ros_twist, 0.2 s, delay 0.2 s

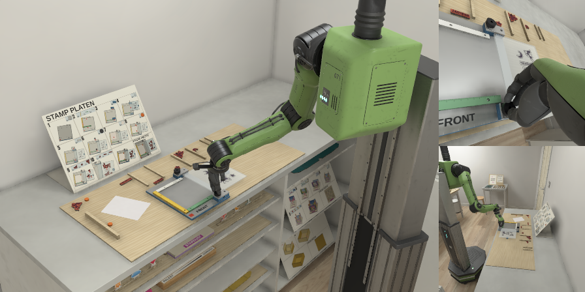R 247 -434 56, -7 9 -99, -23 -97 -7, 7, tips 7 38 122, 23 57 123, 5 62 125, -11 43 56. Base. Camera 803 946 1067, -33 -81 -49, -93 37 2

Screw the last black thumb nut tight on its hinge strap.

twist: {linear: {x: 0.000, y: 0.000, z: 0.000}, angular: {x: 0.05, y: -0.05, z: 0.28}}
gripper: {position: 0.025}
thumb: {thumb_x: -0.004, thumb_y: -0.110, thumb_z: 0.032}
index: {index_x: 0.003, index_y: 0.051, index_z: 0.013}
middle: {middle_x: 0.001, middle_y: 0.060, middle_z: 0.019}
ring: {ring_x: -0.002, ring_y: -0.004, ring_z: 0.027}
cmd_vel: {linear: {x: 0.000, y: 0.000}, angular: {z: 0.00}}
